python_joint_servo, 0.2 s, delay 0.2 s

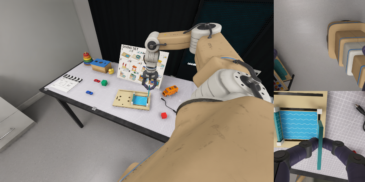R joints 106 70 -116 94 -78 3 -99, 340 -511 894, 0 -2 -100, -86 -52 1, 0, tips 0 -7 145, 0 8 146. L joints 144 32 -134 87 -84 43 -140, 404 355 1135, 0 0 -100, 0 -100 0, 126, tips 0 75 146, 0 -74 147. Torso joints 511. Base. Head -50 45. Camera 73 -63 1383, 45 -54 -71, -77 -64 0
right.servo_j([1.843, 1.229, -2.026, 1.636, -1.356, 0.052, -1.721])
right.gripper.move(0.000)
right.move_thumb(0.000, -0.007, 0.145)
right.move_index(0.000, 0.008, 0.146)
left.servo_j([2.513, 0.557, -2.342, 1.512, -1.463, 0.752, -2.451])
left.gripper.move(0.126)
left.move_thumb(0.000, 0.075, 0.146)
left.move_index(0.000, -0.074, 0.147)
torso.move(0.511)
base.move(0.000, 0.000, 0.000)
head.move(-0.871, 0.784)

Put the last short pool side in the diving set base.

right.servo_j([1.687, 1.142, -2.060, 1.592, -1.232, -0.035, -1.670])
right.move_thumb(0.000, 0.022, 0.126)
right.move_index(0.000, -0.037, 0.109)
left.servo_j([2.514, 0.558, -2.342, 1.513, -1.463, 0.751, -2.450])
head.move(-0.868, 0.783)
